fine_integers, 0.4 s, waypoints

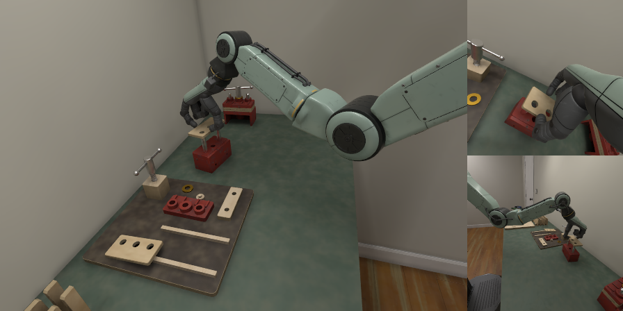R 740 -292 949, -1 0 -100, 97 -23 -1, 31, tips 22 22 133, 22 90 133, 8 54 77, -13 52 68. Base. Camera 398 342 1302, 31 -78 -54, -94 -32 -9
73987,-29182,94918,-24597,-19453,181,3086,2195,2214,13257,2242,9024,13304,824,5395,7696,-1334,5174,6798,0,0,0

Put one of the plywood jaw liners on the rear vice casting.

73814,-29215,94463,-24593,-19454,177,1553,2367,4586,12525,2545,6817,12483,827,5397,7686,-1331,5177,6790,24,0,1
